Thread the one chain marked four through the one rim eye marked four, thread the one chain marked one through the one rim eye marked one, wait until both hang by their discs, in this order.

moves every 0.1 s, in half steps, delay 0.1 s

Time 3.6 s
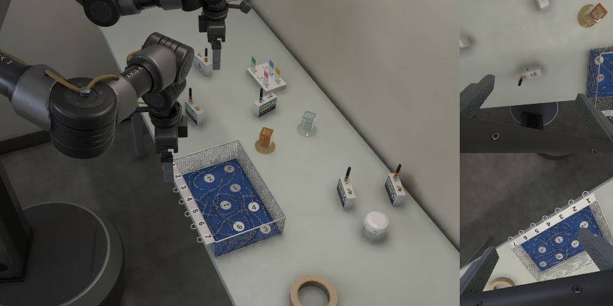C547 R473728454500600500491500600110e448645402 L497730557500600500509500400110e423696567

hold
B505500500
B517500500
B533500500
B544500500
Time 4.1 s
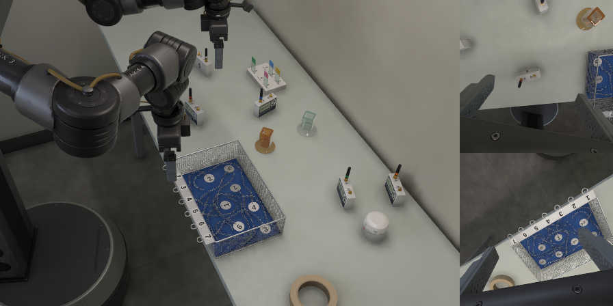C547 R476727454501600500491500600110e451645402 L500729557501600500509500400110e426696567

B547500500
B542500500
R496498500 B531500500
B515500500
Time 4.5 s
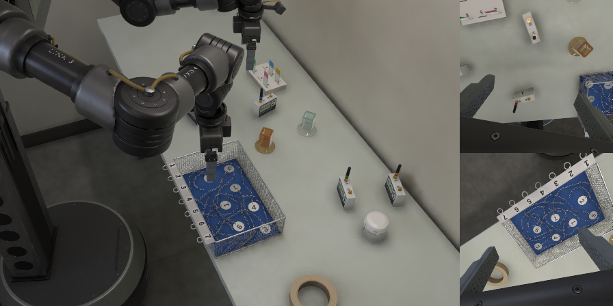C547 R498729456499600500491500600110e469645404 L522731559499600500509500400110e445696569

hold
hold
hold
hold
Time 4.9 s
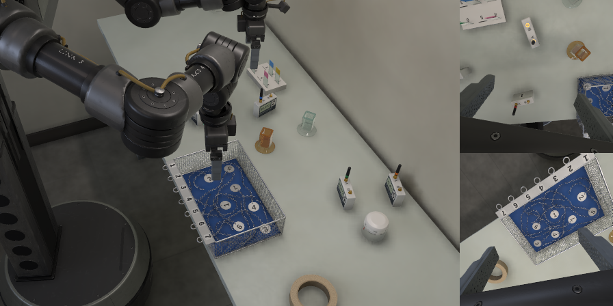C547 R498727456500600500491500600110e472645403 L522730559500600500509500400110e448697569

hold
hold
hold
hold
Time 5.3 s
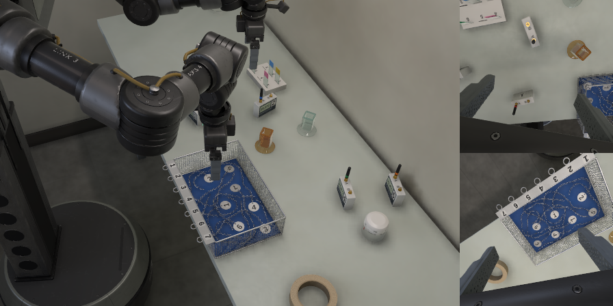C547 R499728456499600500491500600110e473645404 L524731559499600500509500400110e448696569

hold
hold
R502504500 L500504500
R506518500e500514500 L506518500e500514500
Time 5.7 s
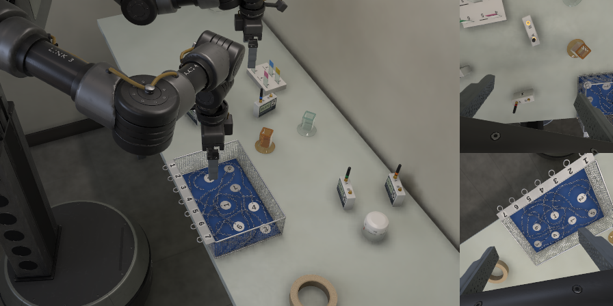C547 R497727456500600500491500600110e473645404 L522729559500600500509500400110e448696569

R504532500e500530500 L506534502e502530500
R498544500e500544500 L500544502e500544500
R498552500e500550502 L496550500e498546502
R498550500e500548502 L496548498e498544502
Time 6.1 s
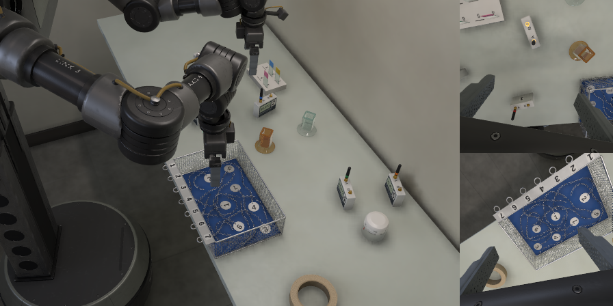C547 R498735456500600500491500600110e473650404 L523737559500600500509500400110e448701569

R500544500e500544500 L500546500e500542500
R502542500e500542500 L502542502e502542500
R500542500e500544500 L500544500e500544500
R498542500e500544500 L500542500e500542500
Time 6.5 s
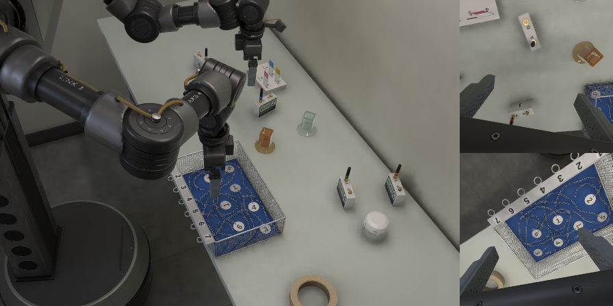C547 R498744456500600500492500600110e473660404 L523747559500600500509500400110e448710569

R498540500e500542500 L498540500e500542500
R500534500e502536500 L500534500e502540500
R500522502e502528500 L500524500e502534498
hold
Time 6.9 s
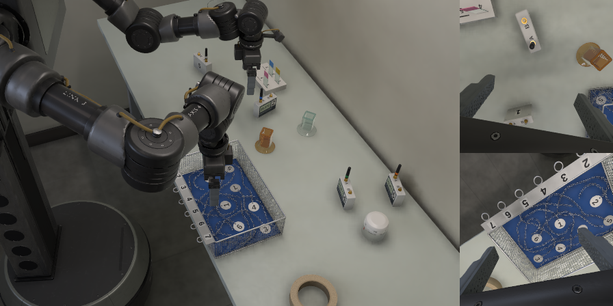C547 R498752456500600500491500600110e473668404 L522754559500600500509500400110e448719569

hold
L498498500
hold
R500502500
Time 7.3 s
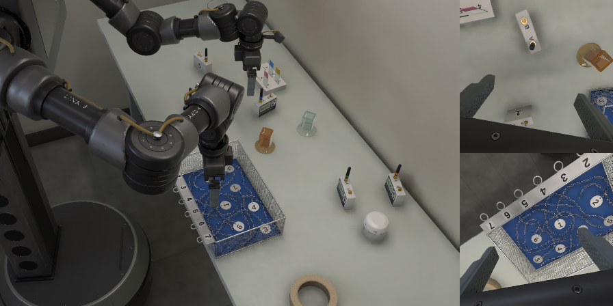C547 R498752456500600500491500600110e473670404 L522755559500600500509500400110e448721569

R502502500500498500460
R508504502500488500460e506488506
R516508509500474500460e511478515
R531514517500448500463e523462533
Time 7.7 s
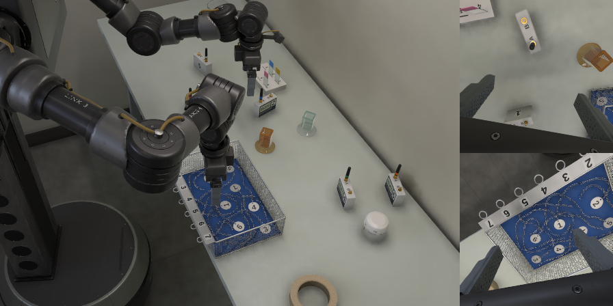C547 R499753456500600500486500599090e473669405 L522755559500600500509500400110e448721569

R547520522500422500500e530456549
R559524527500404500500e531470561
R565528529500396500500e527488565
R565530531500392500500
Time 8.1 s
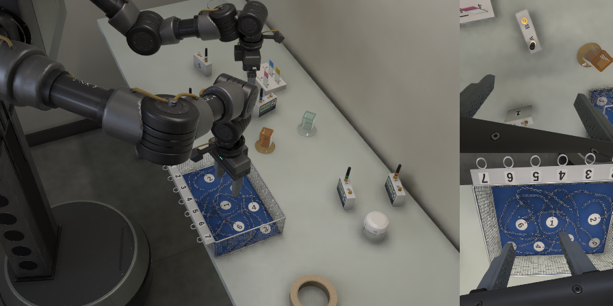C547 R509758461499600500435500576061e479662414 L522755559500600500509500400110e448721569

R567530531500390498500
R563526531502396498500
R555526526500406498500
R541518520500430498500
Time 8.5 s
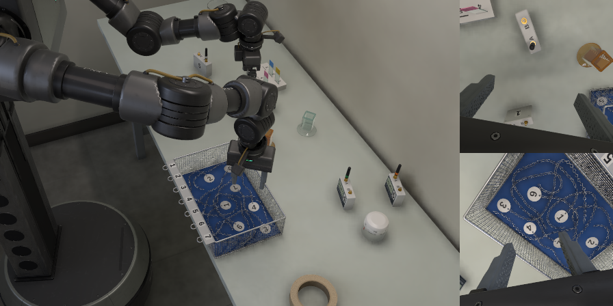C547 R522764467499600500401499511061e484663429 L522755559500600500509500400110e448721569

R525512513500456498500
R512506505500478500500
hold
hold
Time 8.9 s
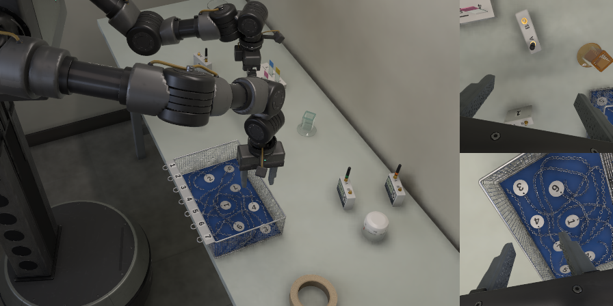C547 R527766469499600500402499482061e485664438 L522755559500600500509500400110e448721569

hold
hold
R500504500500514500460
R498510500500530500460
R494522496500550500460
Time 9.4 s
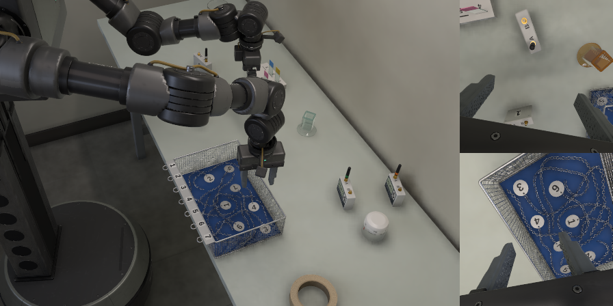C547 R527766469500600500401499486061e485665438 L522755559500600500509500400110e448721569

R492536496500564500460
R494552496500558500470
R496566498500540500500
R498572500500520500500
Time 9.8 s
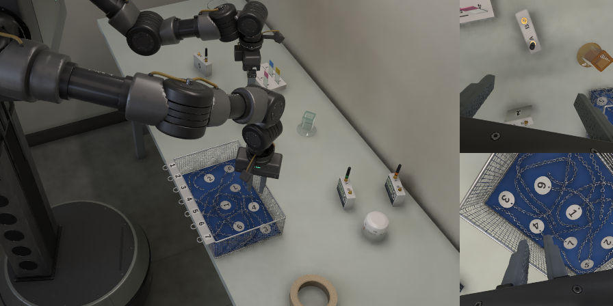C547 R526773468499600500403499524017e484672437 L522755559500600500509500400110e448721569

R500568500
R500546500
R500524500
R500508500500500498500
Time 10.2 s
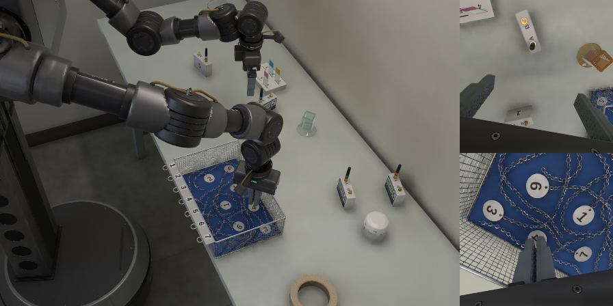C547 R526785468499600500406499533003e482682442 L522755559500600500509500400110e448721569

hold
hold
hold
hold
hold
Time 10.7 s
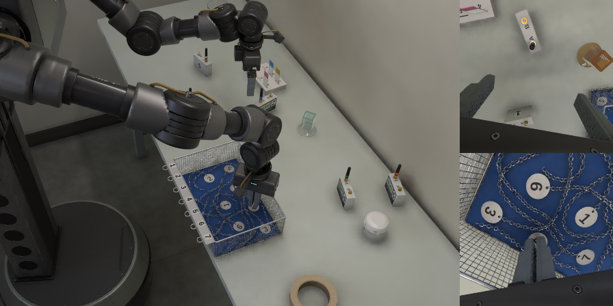C547 R526787468500600500406500533003e482683442 L522755559500600500509500400110e448721569

R500498502
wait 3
R500502500
R500506500
R500512500
R500512500
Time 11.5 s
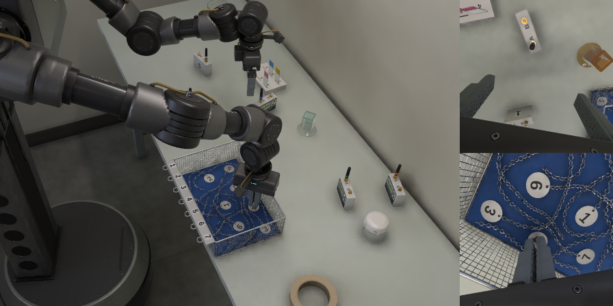C547 R526788468500600500406500533003e482684443 L522755559500600500509500400110e448721569

R500512500
R500512500
R498512498
R498512500
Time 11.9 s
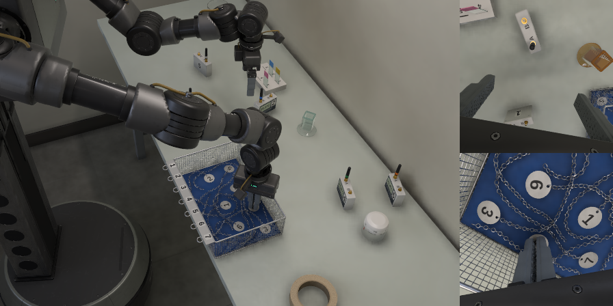C547 R526790469500600500406500533003e482686444 L522755559500600500509500400110e448721569

R500510500
R500508500
R500506500
R500500500
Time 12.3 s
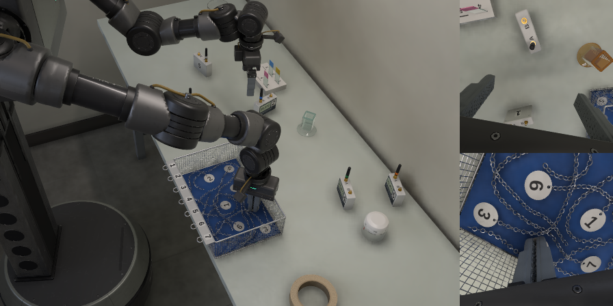C547 R526792468500600500406500533003e481687446 L522755559500600500509500400110e448721569

hold
hold
hold
hold
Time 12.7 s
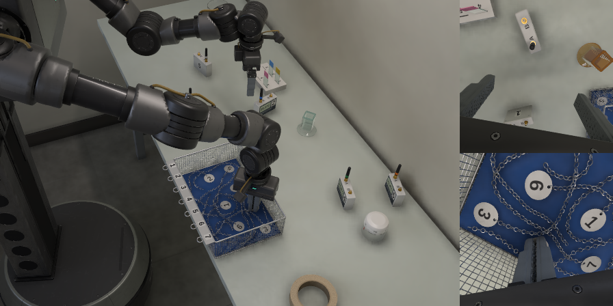C547 R526792468500600500406500533004e481687445 L522755559500600500509500400110e448721569

hold
R500498500500500502500
R500496500
hold
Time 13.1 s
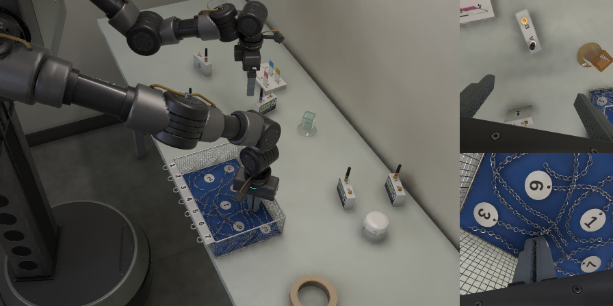C547 R526792468499600500406499533003e481687446 L522755559500600500509500400110e448721569

R498498500500500500540
R498498500500500500540
R500500500500500500540
R500500500500500500537
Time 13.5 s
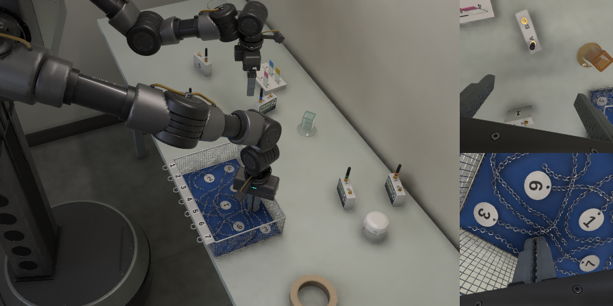C547 R526792468499600500406499533010e481687446 L522755559500600500509500400110e448721569

hold
hold
R500500500500500500489
hold
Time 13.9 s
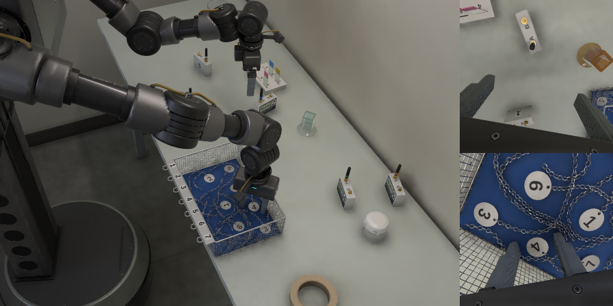C547 R526792468499600500406499533047e481687446 L522755559500600500509500400110e448721569

R500502500
R500506500
R500508500
hold
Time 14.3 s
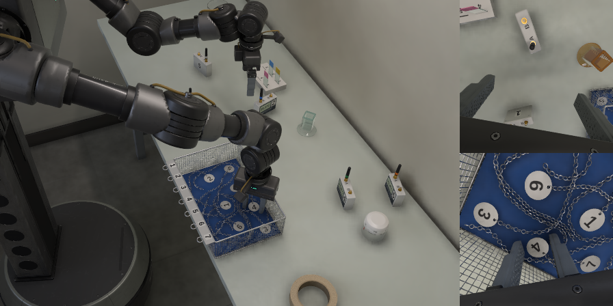C547 R526792468499600500406499533036e481687446 L522755559500600500509500400110e448721569

hold
R500504500500500500489
hold
hold
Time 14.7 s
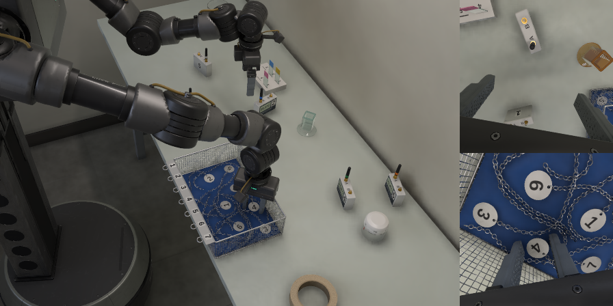C547 R526792468499600500406499533034e481688447 L522755559500600500509500400110e448721569

hold
hold
R496504500500500502495
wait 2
R496492500500500500500
R496478500500498500500
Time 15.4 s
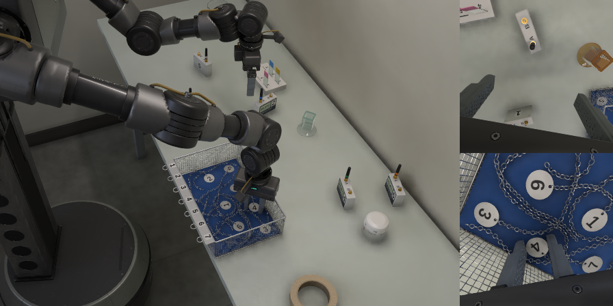C547 R526792468499600500406499533029e481688447 L522755559500600500509500400110e448721569

R496454498500492498500
R492434496500482500500
R481422487500458500500
R469416481500436502500
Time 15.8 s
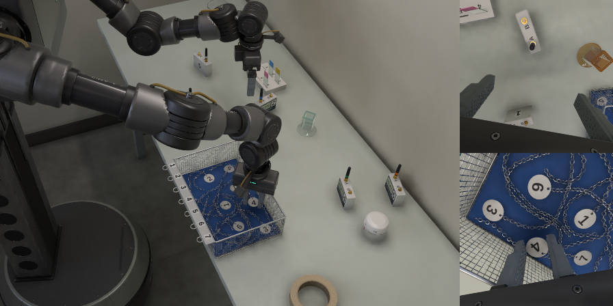C547 R525784468500600500404500527029e482681440 L523755559500600500509500400110e448721569

R459412474500418502500
R455412474500410502500e497406440
R453412476500404502500
R451412478500404502500
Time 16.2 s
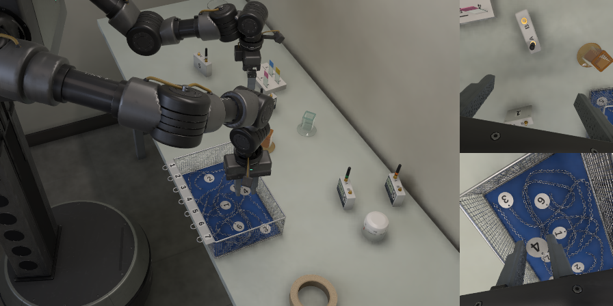C547 R519769464500600500402500483029e483664426 L522755559500600500509500400110e448721569

R449412480500406502500
R449410482500406502500
R455406486500404502500
R462400490500404502500e475410477
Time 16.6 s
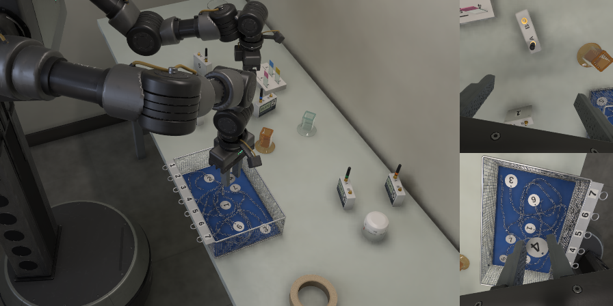C547 R508749459501600500440500420029e479647416 L522755559500600500509500400110e449721569

R476394501500408502500
R488390507500416500500
R496396510500436500500
R498410506500458498500
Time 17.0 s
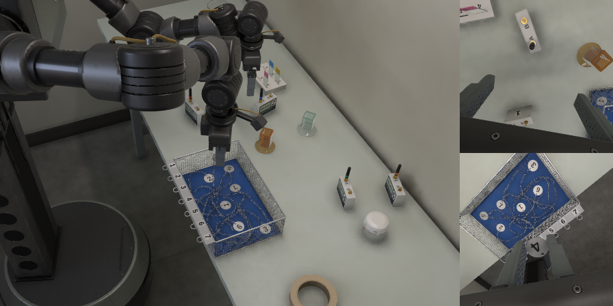C547 R502728459501600500500500400029e474629412 L522755559500600500509500400110e448721569

R500432502500480496500
R500452500502494496500
R500468500502500496500
R500478500502500496500
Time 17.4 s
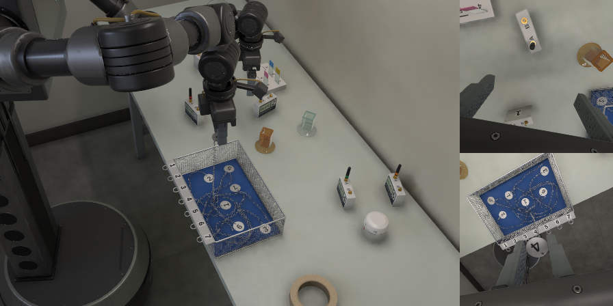C547 R502713460503600501520500402029e469620411 L522755559500600500509500400110e448721569

R500482502
R500482502502500496500
R500482500502500496500
R500482500502500496500
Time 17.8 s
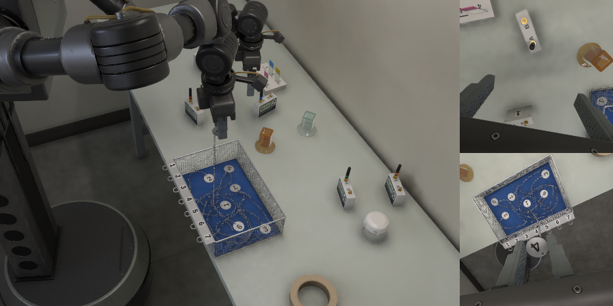C547 R502708460506600502520501402029e467618409 L522755559500600500509500400110e448721569

R500482500502500496500
R500478500502500496500e488482495
R500466500502500496500
R498448502502500494500
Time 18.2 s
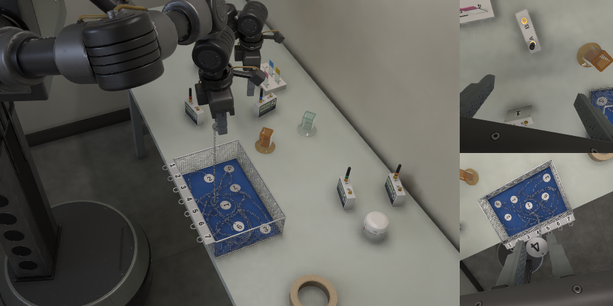C547 R502704460509600504520502402029e465615408 L522755559500600500509500400110e448721569

R496428502502500494500
R492416500502500496500
R484420499502500496500
R478434499
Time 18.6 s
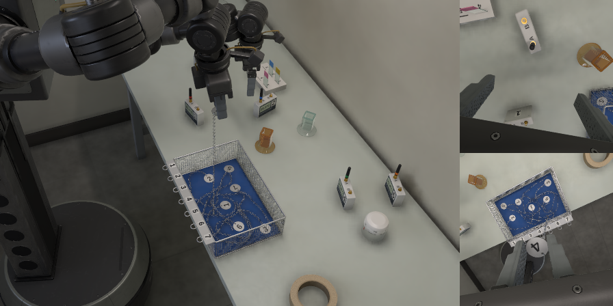C547 R502693460512599505520503402029e460608406 L522755559500600500509500400110e448721569

R476458499500500498500
R476480499e480482493
R474496499
R474500499
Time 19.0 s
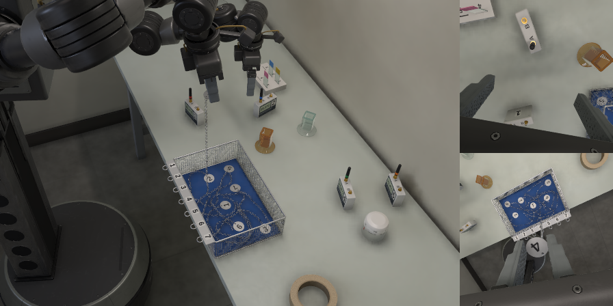C547 R497681460514599506520503402029e455603404 L522755559500600500509500400110e448721569

R474500499
R474500497
R478500499
R482500499
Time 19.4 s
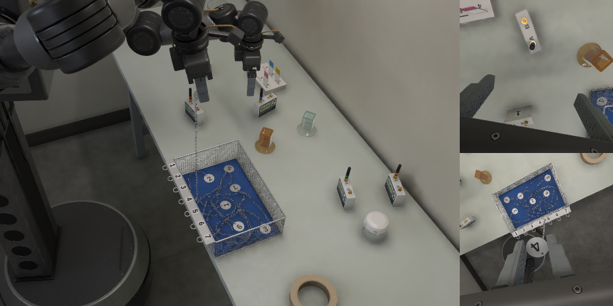C547 R492681459514599506520503402029e452603401 L522755559500600500509500400110e448721569

hold
R496498500
hold
hold
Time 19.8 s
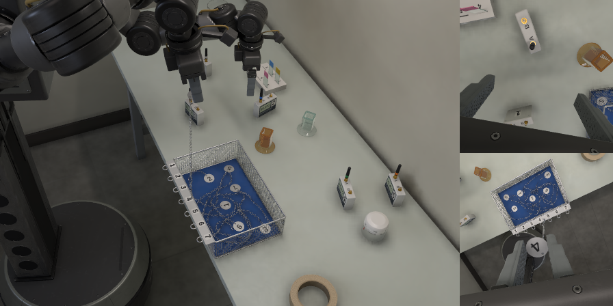C547 R489681459514599506520503402029e451603401 L522755559500600500509500400110e448721569

hold
hold
hold
R498502500
